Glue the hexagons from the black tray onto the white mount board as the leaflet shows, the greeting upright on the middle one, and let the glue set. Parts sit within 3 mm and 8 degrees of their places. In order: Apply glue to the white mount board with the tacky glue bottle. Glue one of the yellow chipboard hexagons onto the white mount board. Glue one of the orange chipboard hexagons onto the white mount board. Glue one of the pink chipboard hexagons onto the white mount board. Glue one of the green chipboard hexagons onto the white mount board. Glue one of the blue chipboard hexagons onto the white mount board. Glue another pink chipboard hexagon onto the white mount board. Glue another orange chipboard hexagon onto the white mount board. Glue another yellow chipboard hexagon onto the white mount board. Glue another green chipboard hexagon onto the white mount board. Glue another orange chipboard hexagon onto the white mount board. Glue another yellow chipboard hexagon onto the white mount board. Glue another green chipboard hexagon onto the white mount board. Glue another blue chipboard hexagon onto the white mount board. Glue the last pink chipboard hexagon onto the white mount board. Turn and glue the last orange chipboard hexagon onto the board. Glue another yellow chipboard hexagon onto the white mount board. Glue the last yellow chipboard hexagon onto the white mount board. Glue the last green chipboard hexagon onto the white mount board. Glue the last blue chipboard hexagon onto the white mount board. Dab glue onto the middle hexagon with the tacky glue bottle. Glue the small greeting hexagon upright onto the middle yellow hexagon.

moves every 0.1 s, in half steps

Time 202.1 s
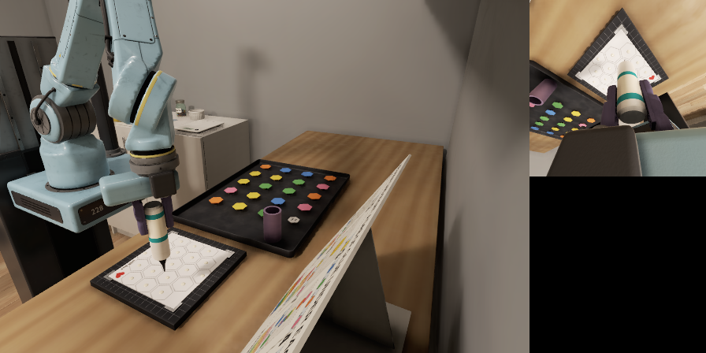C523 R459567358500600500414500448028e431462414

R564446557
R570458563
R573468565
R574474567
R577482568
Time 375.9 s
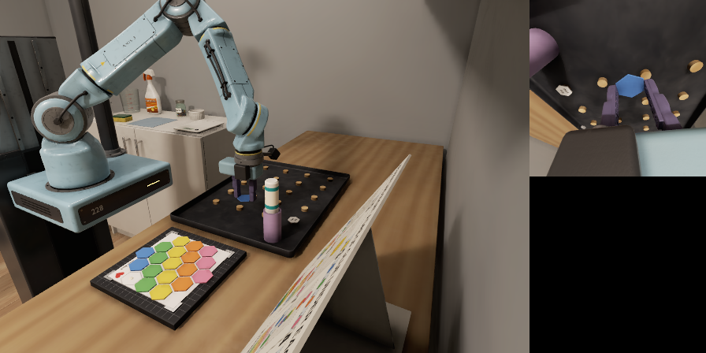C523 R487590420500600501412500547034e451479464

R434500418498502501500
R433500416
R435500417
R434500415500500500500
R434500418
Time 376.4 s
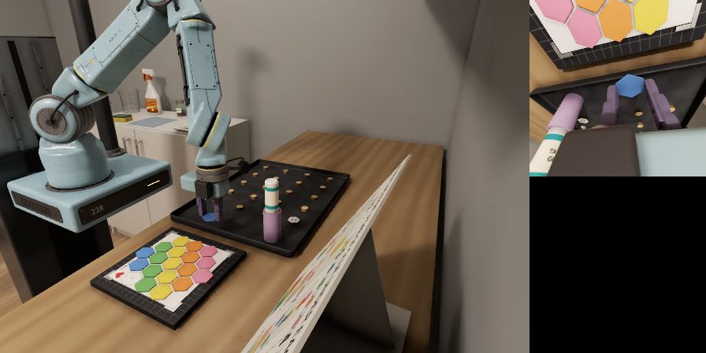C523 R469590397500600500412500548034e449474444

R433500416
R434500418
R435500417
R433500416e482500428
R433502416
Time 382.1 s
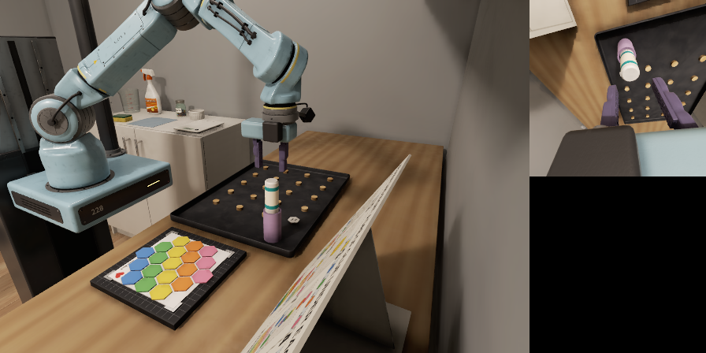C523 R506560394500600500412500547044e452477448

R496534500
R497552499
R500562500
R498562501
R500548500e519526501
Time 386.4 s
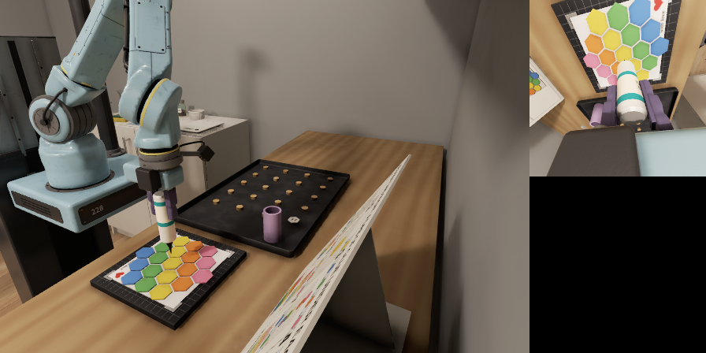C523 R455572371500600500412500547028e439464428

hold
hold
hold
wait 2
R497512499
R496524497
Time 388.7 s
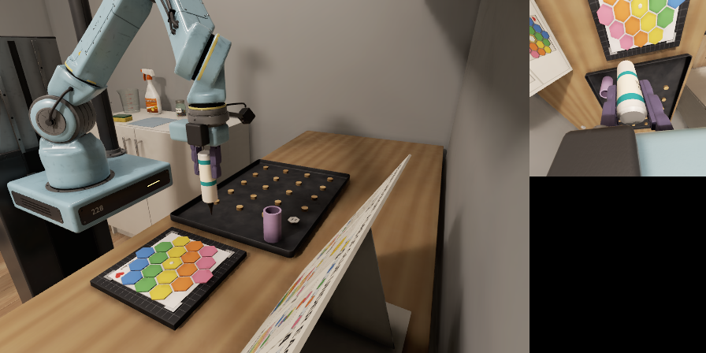C523 R477556382499600500412500547028e439464442

R592486546
R592496546
R586508543
R574520538
R553528526
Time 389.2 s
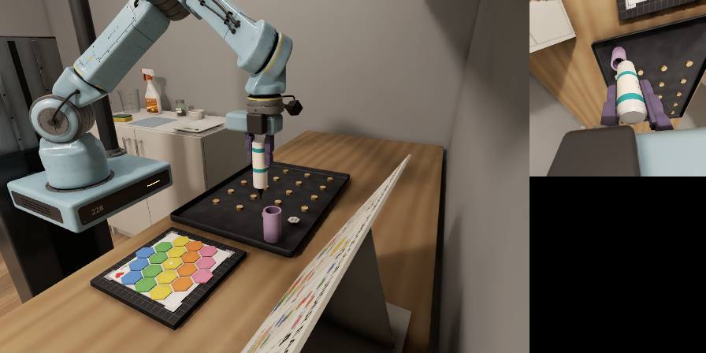C523 R500556393499600500412500547028e448473448

R530528514
R512518505
R503508501
hold
hold
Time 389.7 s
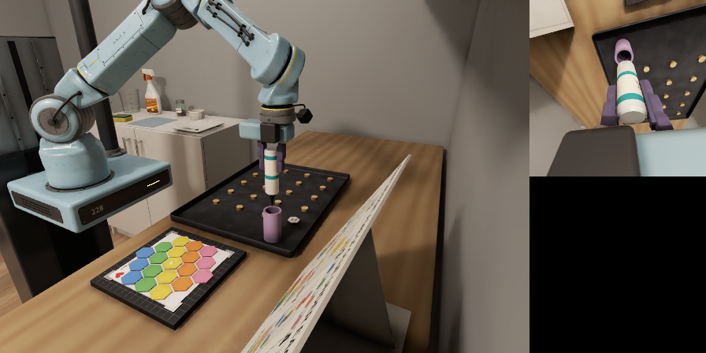C523 R504561395500600500412500547028e451476448

hold
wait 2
R500514500
R500530500
R500542500
R500544500
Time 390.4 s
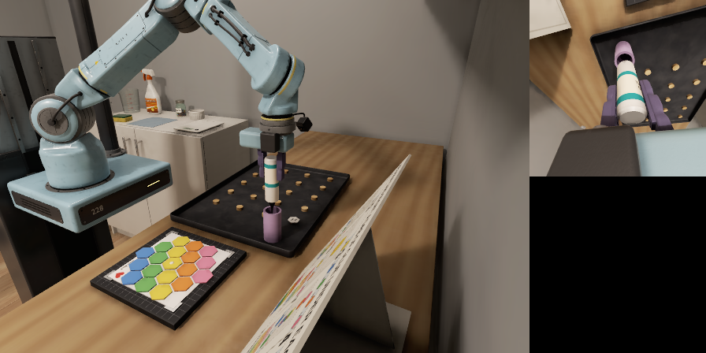C523 R504566395500600500412500547028e453479448

R500544500
R500544500e517524502
R500534500
R500526500
R500514500
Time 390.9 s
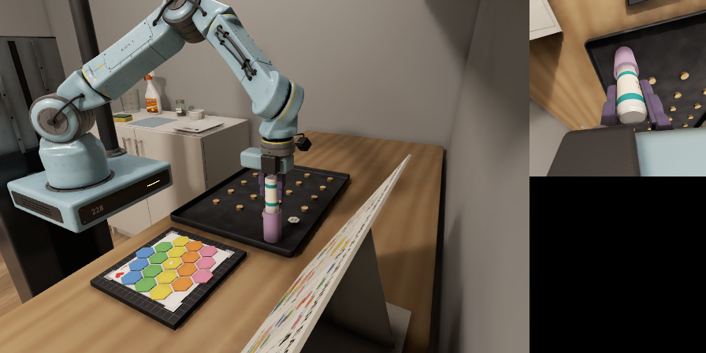C523 R504576395500600500412500547028e457484448

R500508500
hold
hold
hold
R502500499500500500512
hold
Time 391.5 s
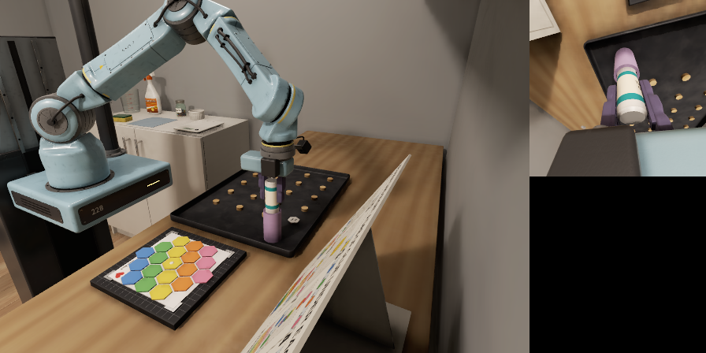C523 R505578395500600500412500547029e457485448

R502500499
hold
hold
hold
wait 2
R500484500
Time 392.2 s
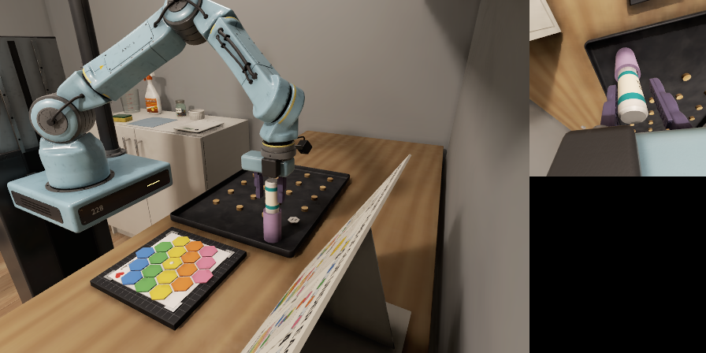C523 R505577395500600500412500547040e457485447

R500466500
R500440500
R501420502500500500494
R503422505
R511448512
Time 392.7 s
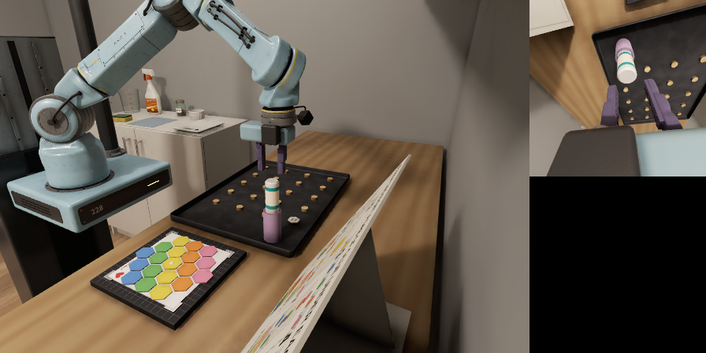C523 R505560396500600500412500547034e452477448

R531484533
R548522552
R550558555
R538578541
R525590530502502499500e534556518
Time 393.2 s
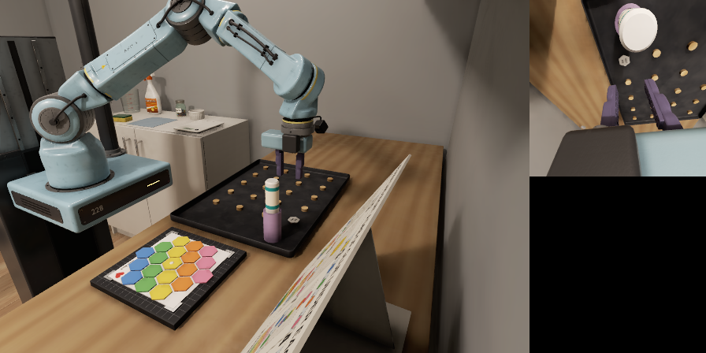C523 R516572407500600500412500547034e457485454

R519594524
R515594515
R508584507
R505566504
R501546502
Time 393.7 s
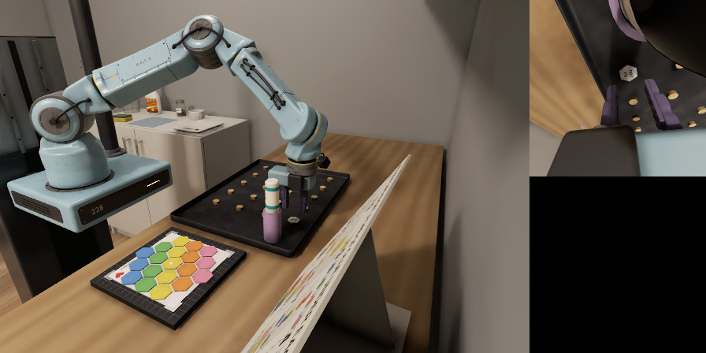C523 R519593410500600500412500548034e465499455

R500522500
R500508500
hold
hold
R500500500
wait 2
R497512499
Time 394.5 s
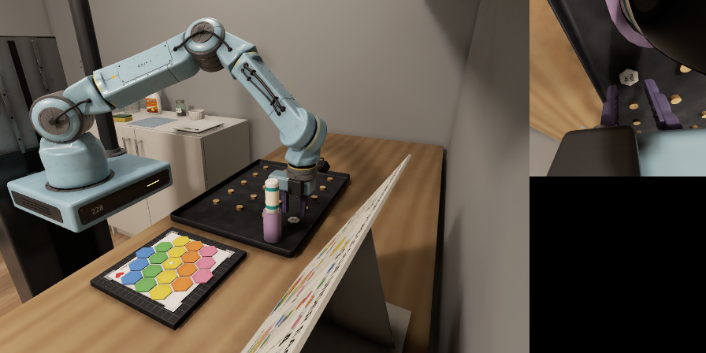C523 R519595410500600500412500548034e465500455

R497522499
R497522499500498500500
R497514499
R497508499
R498504501
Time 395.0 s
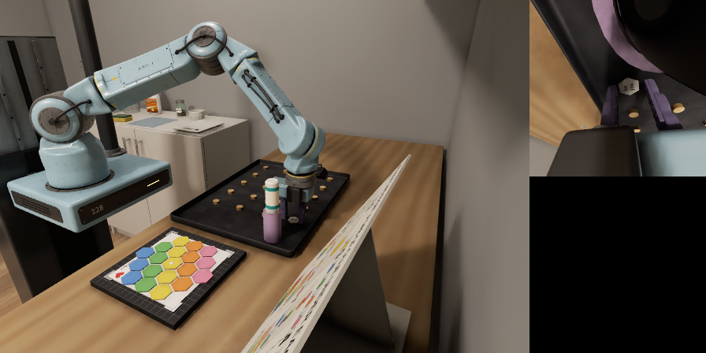C523 R518600410500600500412500547034e466503454

hold
hold
R498500501500500500489
hold
hold
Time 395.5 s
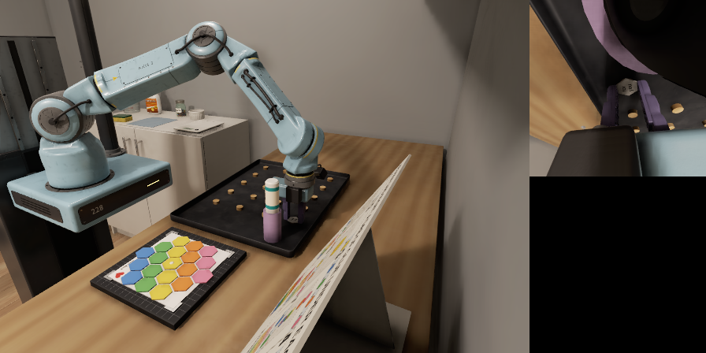C523 R517600410500600500412500547026e466502454

hold
hold
R500500500500500500497
hold
hold
R500490500
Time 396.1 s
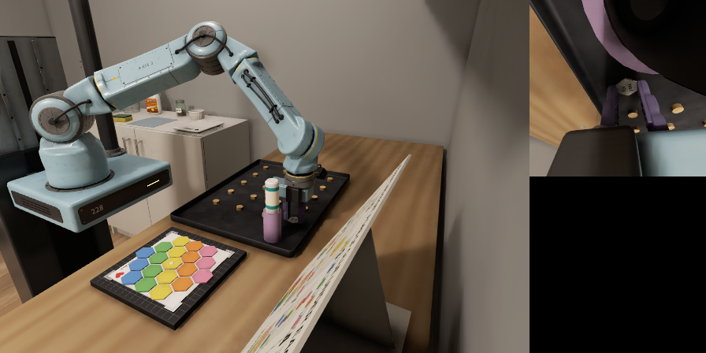C523 R517600410500600500412500547025e466502454

R498478501
R488468511
R474466523
R451468540
R429474549
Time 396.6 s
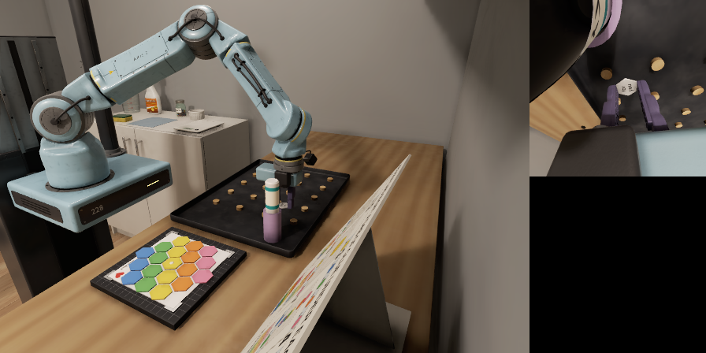C523 R512592415500600500412500547025e461493459

R412484542
R403494527e460448531
R402500502498502501500e466454509
R403500479e472456481
R409500453e481462456
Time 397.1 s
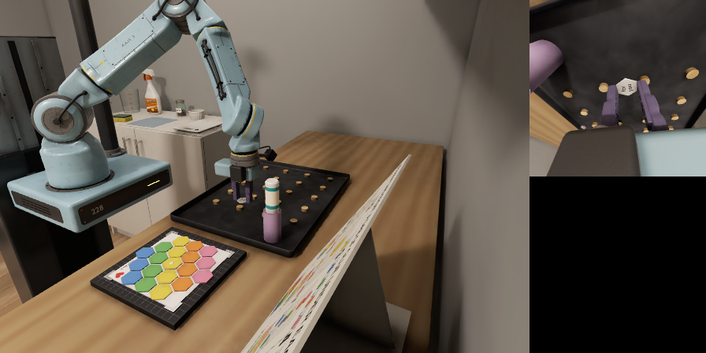C523 R484590418500600500412501548025e451479463

R419500437e488472443
R428500425
R436500418
R442500413
R449500412
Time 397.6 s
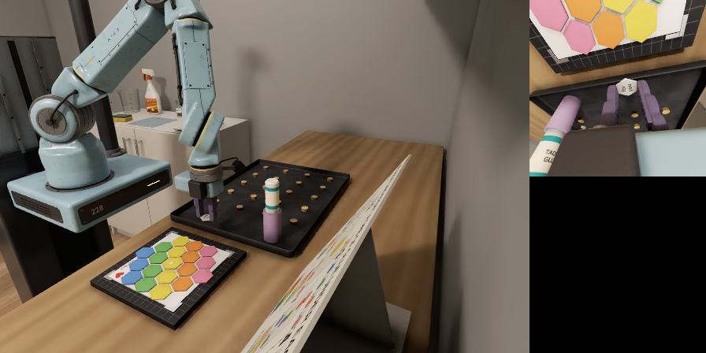C523 R466590397500600500412500548025e449473444

R452502410
R457504405
R464508411
R468512418
R478518441
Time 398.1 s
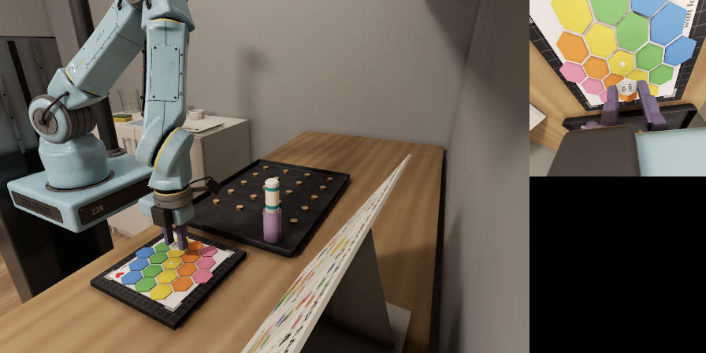C523 R456592374500600500412500548025e447475423

R486522465
R494514485
R497504495
hold
R500502500
hold
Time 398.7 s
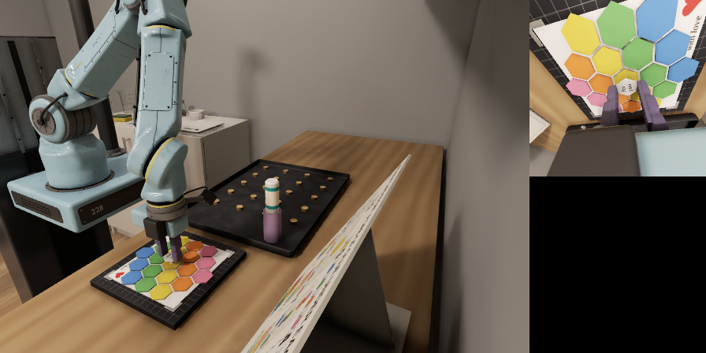C523 R454595370500600500412500548025e448477418

hold
hold
R503510501
R503520501
R501520502
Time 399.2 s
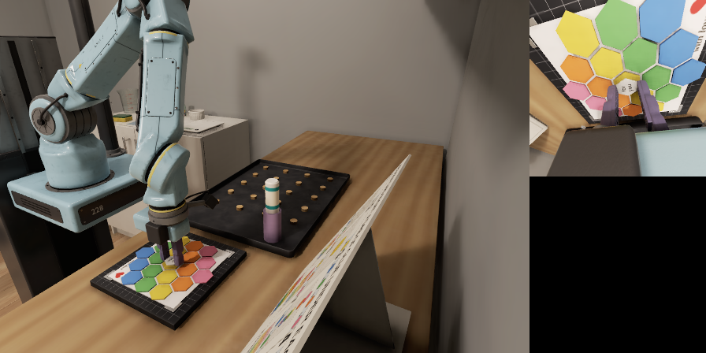C523 R455598371500600500412500548025e449479417

R500510500
R500504500
hold
hold
R500504500
R500506500
hold
hold
R500504500
R500502500500498500504
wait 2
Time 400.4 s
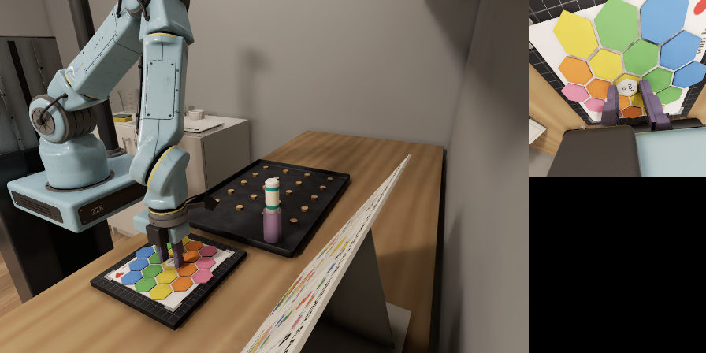C523 R455598371500600500412500547029e449479416

hold
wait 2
R500494500
R501484502500500500521
R503468505
R506452515e490472541
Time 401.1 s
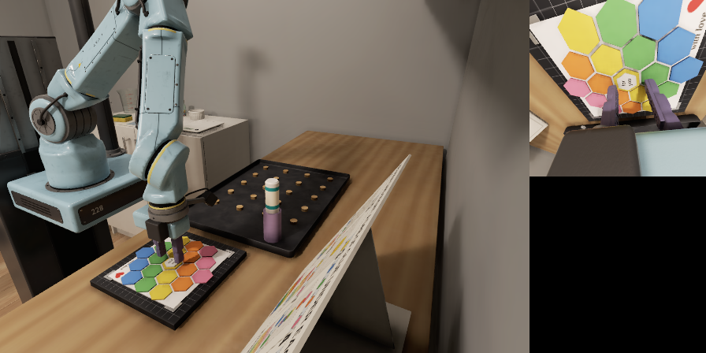C523 R455595371500600500412500547040e448477418

R513440536
R522434559
R528440574
R531452581
R534460586
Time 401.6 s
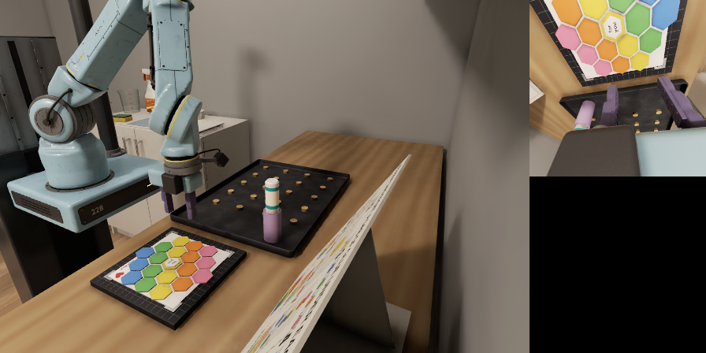C523 R461579387500600500412500547050e442467438

R533466589
R533472589
R537476591
R536480594
R536484594
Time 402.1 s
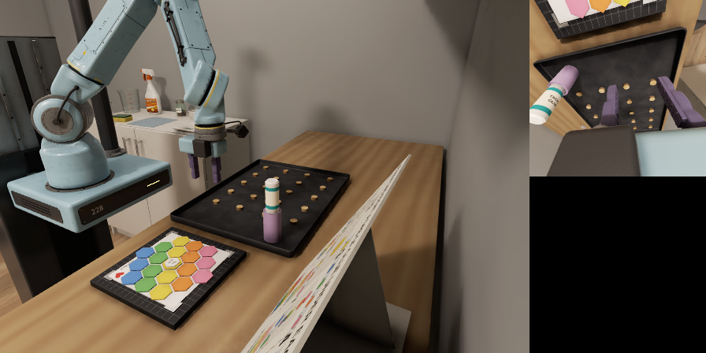C523 R470572409500600500412500547050e436462459

R535488592e485504569
R536490594e486508568
R534494590e488508558
R531496579e490510549
R525498564e493510538
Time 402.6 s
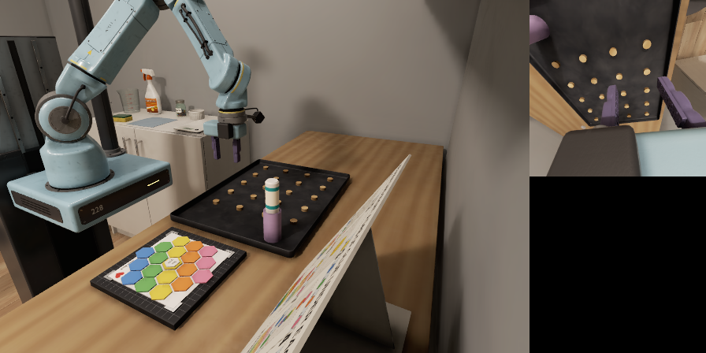C523 R479569433500600499412500547050e432464476

R516500543e495508525
R509500520502500499500e498504510
R504500507
hold
hold
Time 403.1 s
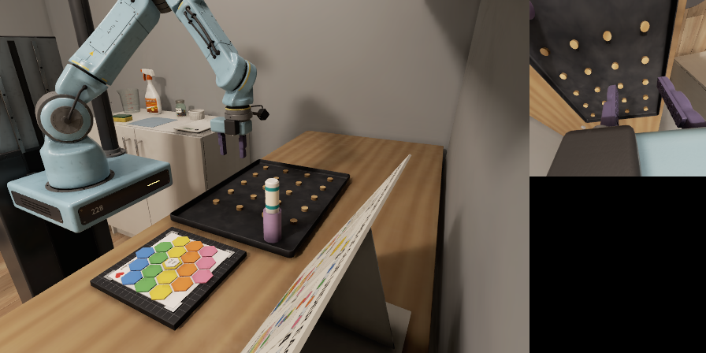C523 R482569441500600500412500547050e431465479

hold
hold
hold
hold
hold
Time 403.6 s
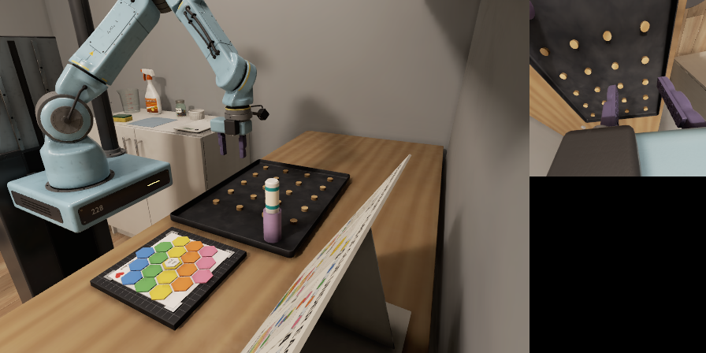C523 R482569441500600500412500547050e431465479

hold
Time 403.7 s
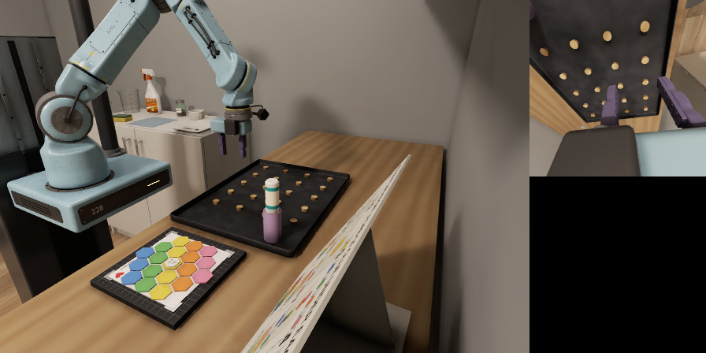C523 R482569441500600500412500547050e431465479

hold
hold
hold
hold
hold
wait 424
done
